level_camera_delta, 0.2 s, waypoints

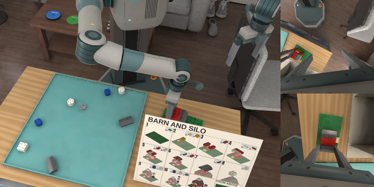R 194 971 670, 0 100 0, -35 0 -94, 63. L 484 776 817, 0 100 0, 92 0 40, 128. Base. Camera 1064, 5 79 61, 100 -6 0

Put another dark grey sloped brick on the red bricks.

R500509500500500500490 L500500500 B500500500
